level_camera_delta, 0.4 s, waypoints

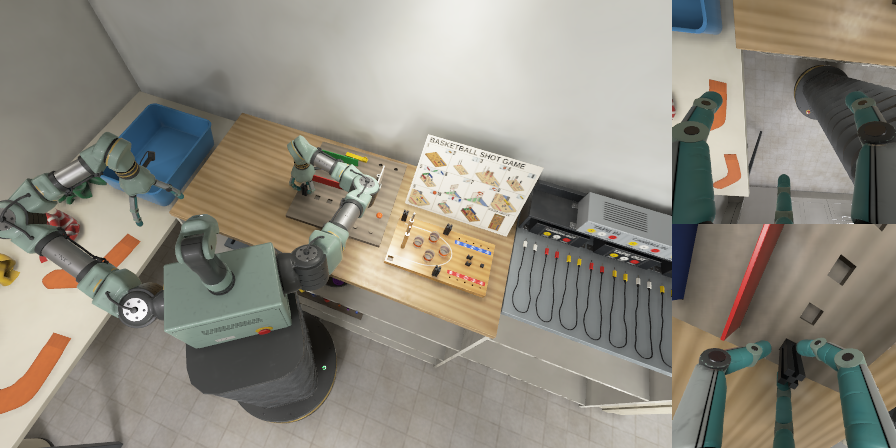R -129 1223 853, 0 100 0, -35 0 -94, 34, tips 0 -25 146, 22 12 146, -22 12 146. L -575 948 611, 0 100 0, 97 0 24, 142, tips 0 82 147, 71 -41 147, -71 -41 147. Base. Camera 1277, 0 87 49, 100 0 0

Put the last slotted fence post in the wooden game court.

R500500500500500500484t500508500i491496499m508495499 L500500500
